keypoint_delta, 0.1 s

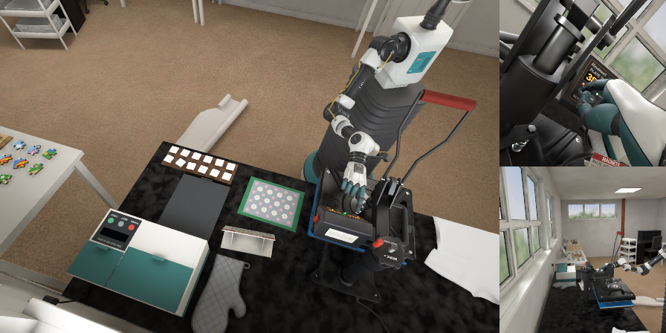R 411 842 433, -17 82 -55, -24 -58 -78, 0, tips 33 78 95, 29 110 122, 6 40 64, -10 37 59, -22 38 54. Base. Camera 1124, 4 83 56, 100 -4 0

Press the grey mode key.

R496507490500500500500500500t500500500i500500500m500500500r500500500l500500500 B500500500
